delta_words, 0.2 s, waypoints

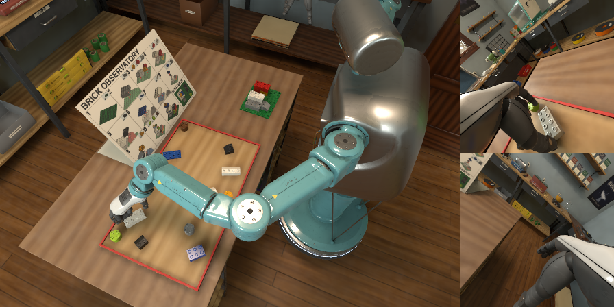R 290 684 1142, 0 100 0, -82 0 57, 96, tips 15 -12 123, 21 106 124, 4 106 125. L -293 833 329, 0 100 0, 83 0 56, 49, tips 15 -3 124, 16 -91 125, 6 -44 74. Base. Camera 888, 1 83 55, 100 -1 0

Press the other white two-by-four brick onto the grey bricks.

L left 2 down 4 away 2 tipright 1 open 1t500500500i500500500m500500500
